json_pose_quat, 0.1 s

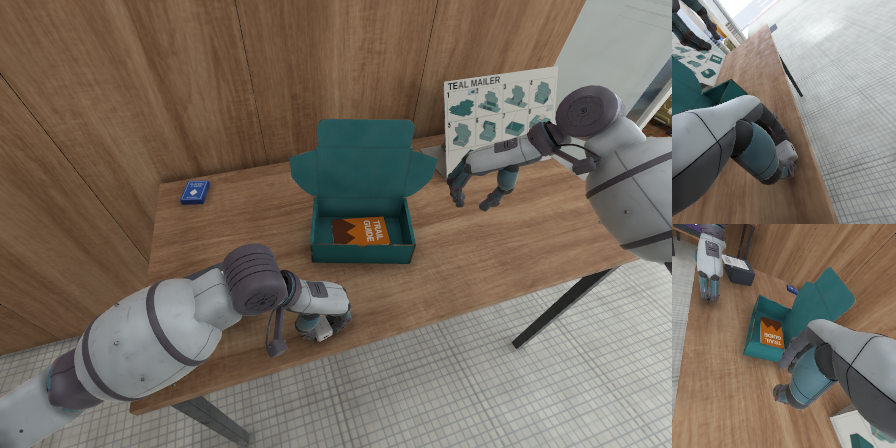R 707 -287 975, 1 0 -100, 32 95 1, 31, tips 21 32 153, 29 83 154, 6 84 155. L 463 43 822, -3 8 -100, -46 88 8, 32, tips 22 -32 153, 30 -84 154, 6 -83 155. Base. Head 2 48. Camera 190 3 1450, 67 3 -74, 4 -100 0
{"right": {"position": [0.707, -0.287, 0.975], "rotation": [0.004, 0.161, 0.987, 0.002], "gripper": 0.031, "thumb": [0.021, 0.032, 0.153], "index": [0.029, 0.083, 0.154], "middle": [0.006, 0.084, 0.155]}, "left": {"position": [0.463, 0.043, 0.822], "rotation": [0.004, 0.239, -0.970, -0.042], "gripper": 0.032, "thumb": [0.022, -0.032, 0.153], "index": [0.030, -0.084, 0.154], "middle": [0.006, -0.083, 0.155]}, "base": [0.000, 0.000, 0.000], "head": [0.041, 0.831]}

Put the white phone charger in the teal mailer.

{"right": {"position": [0.707, -0.287, 0.974]}, "left": {"position": [0.462, 0.043, 0.828], "rotation": [0.010, 0.239, -0.969, -0.057], "gripper": 0.016, "thumb": [0.023, -0.043, 0.151], "index": [0.030, -0.077, 0.152], "middle": [0.006, -0.077, 0.153]}}
